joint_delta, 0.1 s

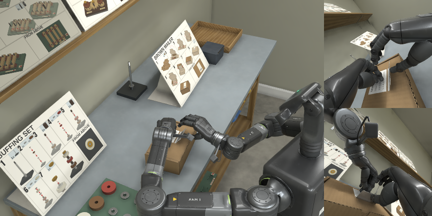R joints 62 17 -79 115 -37 -77 84, 531 63 126, 86 24 -45, 46 4 89, 35, tips 15 20 125, 21 70 126, 4 70 125, -13 70 121, -27 72 109. L joints 94 48 -89 100 82 -32 7, 576 92 85, 24 -26 -93, -61 70 -36, 0, tips 14 -62 118, 23 -45 121, 3 -50 123, -12 -51 122, -27 -53 109. Torso joints 225. Base. Camera -269 856 1177, 59 -50 -64, -67 -74 -4

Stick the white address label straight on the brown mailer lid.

R505500507508509496491487t500506499i500500500m500499500r500500500l500500500 L494499495498502499499500t498518507i500495502m500499502r500500500l499500500 B500500500
